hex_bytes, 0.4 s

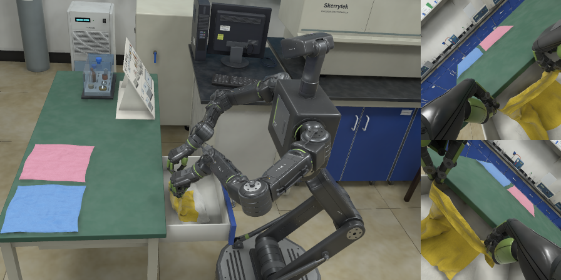R -40 1134 1455, -4 100 -2, -95 -4 -30, 0, tips 17 46 122, 23 56 126, 5 49 122, -10 43 56, -22 42 51. L -20 1084 1267, -6 100 1, 100 6 -3, 0, tips 14 -42 124, 26 -46 124, 7 -47 126, -10 -43 56, -22 -42 51. Base. Camera 1918, 5 55 84, 100 -9 0

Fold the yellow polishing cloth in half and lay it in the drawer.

8876F68398337F6800FFF8008008008008008008008008008008008008008008007E79968697C580681AFFF800800800800800800800800800800800800800800800800800800
